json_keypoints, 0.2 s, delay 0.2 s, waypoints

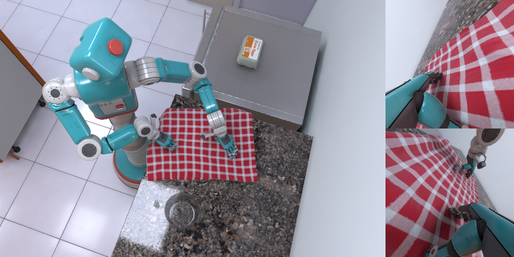R 210 163 921, -1 -1 -100, 54 84 -1, 63, tips 10 -7 81, 14 67 83, 3 70 83, -8 70 80, -18 69 67. L 294 385 908, 1 0 -100, -93 -37 -1, 63, tips 10 25 70, 13 -87 70, 3 -87 71, -8 -88 68, -20 -83 54. Camera 614 129 2122, -34 12 -93, 27 96 3
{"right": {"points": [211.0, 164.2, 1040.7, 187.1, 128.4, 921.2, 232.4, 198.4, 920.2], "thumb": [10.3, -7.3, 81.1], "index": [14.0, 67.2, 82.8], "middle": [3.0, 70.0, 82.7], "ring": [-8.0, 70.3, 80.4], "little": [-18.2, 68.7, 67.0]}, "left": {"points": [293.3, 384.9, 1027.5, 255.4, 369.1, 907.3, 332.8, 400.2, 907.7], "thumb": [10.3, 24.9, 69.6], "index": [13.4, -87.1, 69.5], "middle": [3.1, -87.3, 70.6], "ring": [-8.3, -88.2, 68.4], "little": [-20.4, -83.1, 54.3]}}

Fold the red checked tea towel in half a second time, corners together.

{"right": {"points": [211.9, 165.2, 1037.5, 187.2, 128.7, 918.6, 232.1, 197.3, 916.5], "thumb": [10.3, -7.3, 81.0], "index": [14.6, 70.0, 82.2], "middle": [3.0, 61.2, 84.3], "ring": [-8.1, 70.2, 80.5], "little": [-18.0, 68.3, 68.1]}, "left": {"points": [293.8, 384.5, 1025.5, 255.3, 368.2, 905.5, 332.4, 400.0, 905.5], "thumb": [10.3, 24.7, 69.3], "index": [14.4, -87.6, 69.9], "middle": [4.0, -85.0, 72.8], "ring": [-8.2, -88.3, 68.4], "little": [-20.5, -82.4, 54.8]}}
